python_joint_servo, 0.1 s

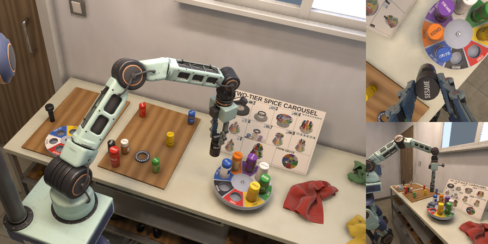R joints 14 45 -42 73 30 72 -18, 494 -362 258, 0 0 -100, -61 -79 0, 39. Torso joints 406. Base. Camera -556 -506 1302, 70 19 -68, 32 -94 6
arm.servo_j([0.246, 0.788, -0.726, 1.283, 0.518, 1.261, -0.323])
arm.gripper.move(0.039)
torso.move(0.406)
base.move(0.000, 0.000, 0.000)

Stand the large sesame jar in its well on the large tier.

arm.servo_j([0.334, 0.761, -0.739, 1.262, 0.503, 1.305, -0.371])
arm.gripper.move(0.033)
